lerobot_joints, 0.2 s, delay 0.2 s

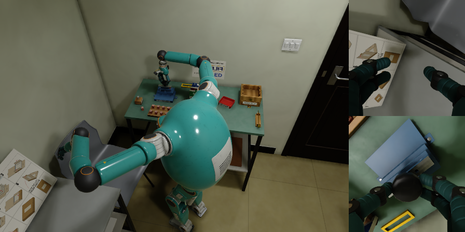R joints 70 73 -52 80 87 -91 34, 521 -415 132, 0 -1 -100, 98 -21 0, 35, tips 0 -27 145, 12 25 147, -12 25 146. L joints 76 110 -67 125 -110 66 -90, 445 469 223, 48 29 -83, -57 -62 -54, 48, tips 0 33 145, 12 -32 147, -12 -32 147. Torso joints 469. Base. Camera -491 703 1257, 46 -54 -70, -79 -61 -4
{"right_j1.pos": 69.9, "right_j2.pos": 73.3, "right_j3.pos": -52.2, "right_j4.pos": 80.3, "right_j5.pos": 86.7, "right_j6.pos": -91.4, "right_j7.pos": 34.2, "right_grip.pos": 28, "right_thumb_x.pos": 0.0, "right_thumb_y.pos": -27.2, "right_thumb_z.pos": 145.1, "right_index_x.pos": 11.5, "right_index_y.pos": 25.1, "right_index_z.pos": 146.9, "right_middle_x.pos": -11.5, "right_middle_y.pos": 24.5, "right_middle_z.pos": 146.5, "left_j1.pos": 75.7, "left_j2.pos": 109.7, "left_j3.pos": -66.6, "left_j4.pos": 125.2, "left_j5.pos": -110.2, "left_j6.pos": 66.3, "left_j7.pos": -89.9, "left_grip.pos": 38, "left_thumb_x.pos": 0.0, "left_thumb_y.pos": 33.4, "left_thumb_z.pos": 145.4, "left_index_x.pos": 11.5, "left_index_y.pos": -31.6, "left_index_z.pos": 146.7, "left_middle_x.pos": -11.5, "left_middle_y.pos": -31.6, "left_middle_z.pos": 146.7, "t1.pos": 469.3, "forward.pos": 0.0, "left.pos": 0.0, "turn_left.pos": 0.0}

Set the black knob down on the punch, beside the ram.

{"right_j1.pos": 71.2, "right_j2.pos": 73.6, "right_j3.pos": -53.9, "right_j4.pos": 79.9, "right_j5.pos": 87.8, "right_j6.pos": -90.8, "right_j7.pos": -12.5, "right_grip.pos": 16, "right_thumb_x.pos": 0.0, "right_thumb_y.pos": -0.2, "right_thumb_z.pos": 134.1, "right_index_x.pos": 11.5, "right_index_y.pos": 3.1, "right_index_z.pos": 138.8, "right_middle_x.pos": -11.5, "right_middle_y.pos": 3.5, "right_middle_z.pos": 138.4, "left_j1.pos": 75.8, "left_j2.pos": 109.8, "left_j3.pos": -66.5, "left_j4.pos": 125.2, "left_j5.pos": -110.1, "left_j6.pos": 66.3, "left_j7.pos": -89.9, "left_grip.pos": 38, "left_thumb_x.pos": 0.0, "left_thumb_y.pos": 33.6, "left_thumb_z.pos": 145.9, "left_index_x.pos": 11.5, "left_index_y.pos": -32.0, "left_index_z.pos": 146.8, "left_middle_x.pos": -11.5, "left_middle_y.pos": -32.0, "left_middle_z.pos": 146.8, "t1.pos": 468.6, "forward.pos": -0.1, "left.pos": 0.0, "turn_left.pos": 0.0}
